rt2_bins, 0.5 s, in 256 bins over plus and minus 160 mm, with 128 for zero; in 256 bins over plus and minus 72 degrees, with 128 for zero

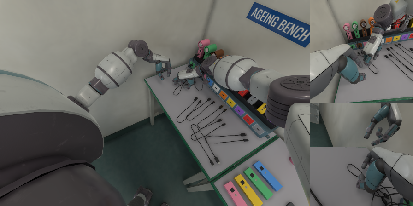R 728 224 41, -1 9 -100, -18 98 9, 12, tips 24 36 133, 26 81 135, 9 54 93. L 671 327 135, -8 -34 -94, -95 30 -2, 11, tips 21 -35 153, 23 -81 155, 9 -54 93. Base. Camera 106 39 744, 48 31 -82, 54 -84 0

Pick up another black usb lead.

0 127 126 101 127 128 128 230 128 128 128 128 128 128 128 128 128 128 128 128 128 128 128 230 128 128 128 128 128 128 128 128 128 128 128 128
